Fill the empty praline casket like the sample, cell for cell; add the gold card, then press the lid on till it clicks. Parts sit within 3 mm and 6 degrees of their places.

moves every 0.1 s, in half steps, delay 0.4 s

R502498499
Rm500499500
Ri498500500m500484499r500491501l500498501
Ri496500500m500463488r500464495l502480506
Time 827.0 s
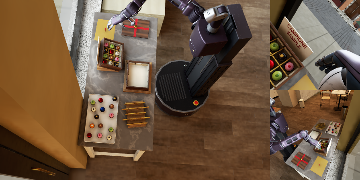C570 R493914513500600500402500480081t513490603i518589604m503590605r489590602l476588586e559875570

Ri496500500m501453468r502446473l505455497
Ri497500500m502464463r502456456l506448473
Rm501484473l504467460
Rm501496488l502489468
Rm500498494l500500488
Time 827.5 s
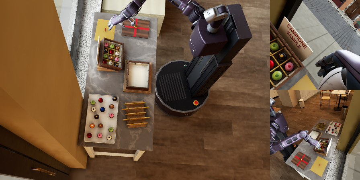C570 R493914513500600500402500480073t513490603i515589604m503562599r489566601l477576590e559875570

Rm500500496r500500498l501500498
Rm500500497r500500498l500500498 B500503500
B501510500
Rr500500498 B502520500
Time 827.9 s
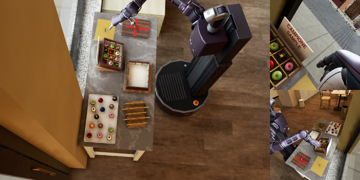C570 R493914513500600500402500480061t513489603i513589604m505537566r491533560l482532553e559875570

R503498491 B503531500
B504541500
Rr500501499 B504550500
B505557500
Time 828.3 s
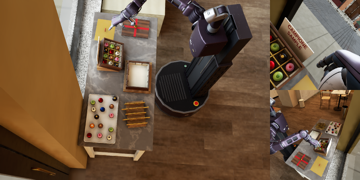C570 R493914511500600500402500480061t513489603i513589604m505537563r491533558l482532551e559875569

B506564500
B506568500
B506570500
B506572500
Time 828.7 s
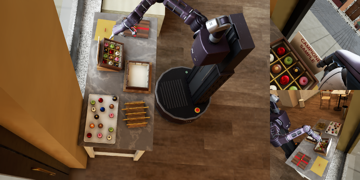C570 R495914493500600500402500480061t513489603i513589604m505537563r491533556l482532550e561875553

B506572500
B506571500
B506567500
B506561500
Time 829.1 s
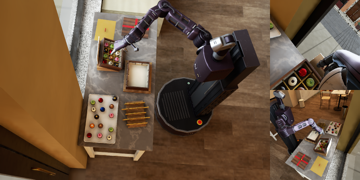C570 R499914465500600500402500480061t513489603i513589604m505537563r491534556l482532550e564875526

B505555500
B504546500
B503537500
B503528500
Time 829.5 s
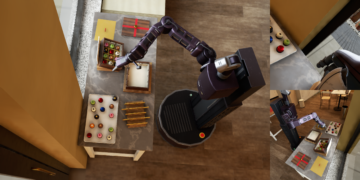C570 R502914436500600500402500480061t513489603i513589604m505537563r491534556l482532550e567875497

B502518500
hold
hold
hold
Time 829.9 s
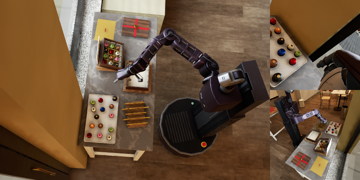C570 R504914418500600500402500480061t513489603i513589604m505537563r491534556l482532550e570875478

hold
hold
hold
hold
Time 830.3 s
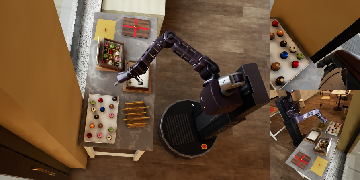C570 R504914416500600500402500480061t513489603i513589604m505537563r491534556l482532550e570875473

hold
hold
R505500494498500499500
R509502487494500495500
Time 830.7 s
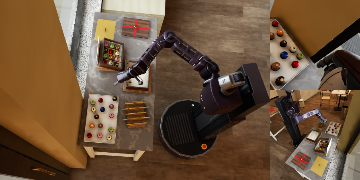C570 R505914416500600500402500480061t513489603i513589604m505537563r491534556l482532550e570875473

R512506478488500493500
R517510466480500489500e500502500
R524512455472500483500e500502500
R531510445464500477500e497502497
R537508437458502473500e498508499
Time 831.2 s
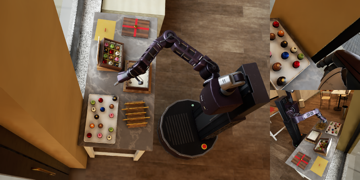C570 R505914415502600498402501480061t513489603i513589604m505537563r491534556l482532550e570875473

R541504429452506466500e497506497
R544498422447510462500e497508497
R542488418439514456500e494510493
R540478419435518451500e494514495
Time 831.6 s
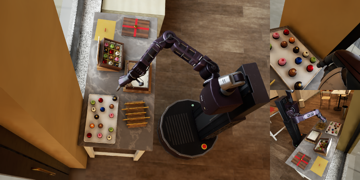C570 R509916406512597481403508479061t513489603i513589604m505537563r491534556l482532550e570876473

R533468421431524445500e498514499
R522458427429532438500e494514493
R508450435427538432500e494516493
R490446447428544428500e494516493
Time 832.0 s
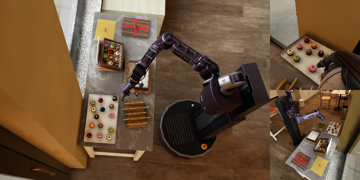C570 R518916391532579448405524479061t513489603i513589604m505537563r491534556l482532550e569877471

R473452460430550421500e494520493
R455462476433554416500e493518492
R438476494434560411500e493520492
R424498510438566406500e497522497
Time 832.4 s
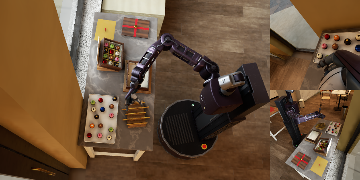C570 R522907375540531414416551479061t513489603i513589604m505537563r491534556l482532550e568879470

R418526527444570402500
R422554538449572400500
R429580548454576397500e495512491
R446600556461576397500e496514493
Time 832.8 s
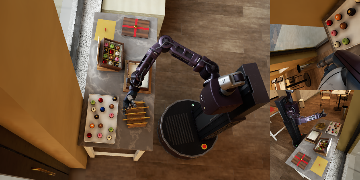C570 R513897370506473404445580474061t513489603i513589604m505537563r491534556l482532550e566882469

R466614562467574395500e496516493
R489616562469572397500e496512493
R508608556470570400500e495510491
R526596544471568404500e495506491
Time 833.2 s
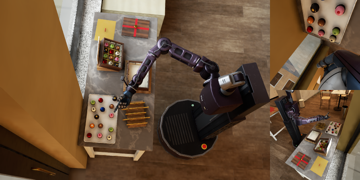C570 R495906378439460432489590458061t513489603i513589604m505537563r491534556l482532550e565886467

R539578534472564406500e495502491
R550558521472558412500
R557538510473554416500
R562522498473548423500
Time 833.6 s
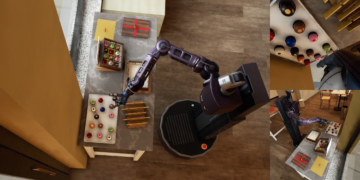C570 R489930391403507477521574436061t513489603i513589604m505537563r491534556l482532550e565889466

R561508488474542428500
R561496482476536434500
R558488478479532437500
R554482478481526445500
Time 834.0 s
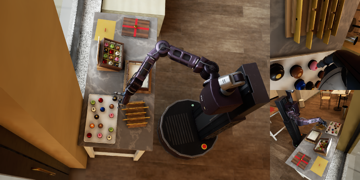C570 R499944398422562507526543413061t513489603i513589604m505537563r491534556l482532550e564890464

R549478477483522449500e499494498
R544478480485516458500
R537478483487512464500
R527480486489508472500
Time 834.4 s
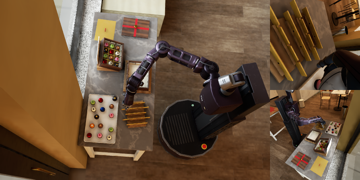C570 R511946395460591510515518403061t513489603i513589604m505537563r491534556l482532550e564890464

R520484490494506479500
R515490493497504489500
hold
R503498497499502498500
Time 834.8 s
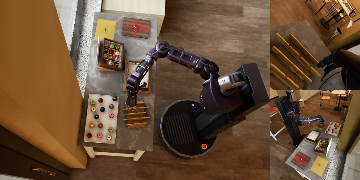C570 R521942391490599503507504400061t513489603i513589604m505537563r491534556l482532550e563889463

hold
hold
hold
hold
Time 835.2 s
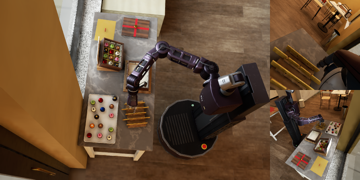C570 R524940390500600500504500400061t513489603i513589604m505537563r491534556l482532550e563890463

hold
R504498499
hold
R504498499
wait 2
R503504497t500503501i500497501
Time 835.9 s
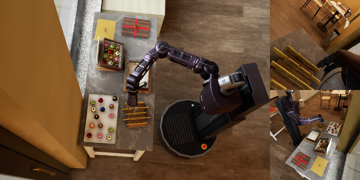C570 R524940389500600500503500400061t513489603i513589604m505537563r491534556l482532550e563890463

R504510499t500512501i500489501
R504514499500498500500
R502514499t500513500i500487500
R503514497t500511500i500488500
R504514499t500513500i500487500
R504514499t500514500i500487500
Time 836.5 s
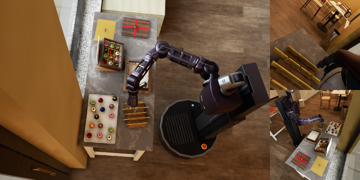C570 R524941389500600500503500400055t513493604i513585605m505537563r491534556l482532550e563890463

R502514499t500511500i500488500
R502514499t500508500i500488500
R504514499t500509500i500495500e500498500
R504514499t500503500i500495500e499502498
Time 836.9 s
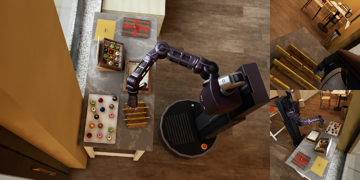C570 R525944389500600500504500400031t513509605i513568605m505537563r491534556l482532550e563892463

R503512497t500504500e499504498
R504514499500498500500t500503499i500496499
R504514499t501512496i502488496m500500498r500500498l500501498
R504514499t500504499i500496499m500500499r500500499l500500499
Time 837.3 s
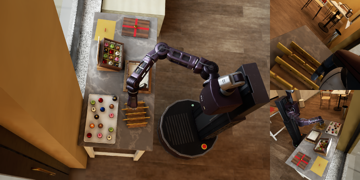C570 R525947390500600500504500400012t513521605i513555605m505537562r491534556l482532550e563893462

R504514499t501508498i501493498m500500498r500500498l500501498
R504514499t501509497i501492497m500500497r500500497l501500498
R501512498t499495502i499507502m500500501r500500501l501500501
R501508498l500500501
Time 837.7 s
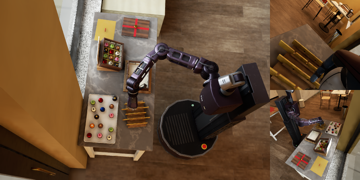C570 R525949390500600500505500400003t513527604i514549604m505537562r491534556l482533550e563894462

Rm500500502r500500502
R504500499m500500501r500500501l500500501
Rt500499500
hold
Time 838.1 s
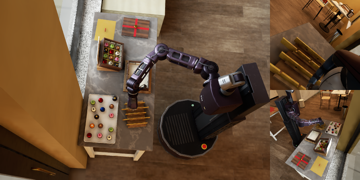C570 R525952390500600500505500400000t514533602i514544603m505537560r492534553l482533548e563896462

R502506499
R502518499
R502528499t500505500i500495500
R502528499
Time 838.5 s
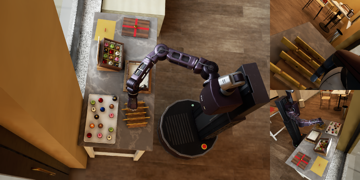C570 R525953389500600500505500400006t512526605i513553605m505537562r492534556l482533550e563896462

R502522499t500505500i500494500
R502510499501500502500t500505500i501494500
Rt500505500i501494500
Rt500505500
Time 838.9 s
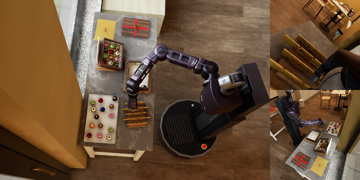C570 R525956390500600500505500400005t512527605i513552606m505537562r492534556l482533550e563898461

Rt501503499i501495499
Rt501505498i501495498m500500498r500500498l500500498
Rm500500497
Rr500500497
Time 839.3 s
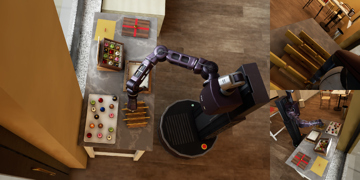C570 R525959390500600500505500400000t513532605i513546606m505537562r492534556l482533550e563899461

Rm500500497l501501498
hold
Rr500501498
R504496499
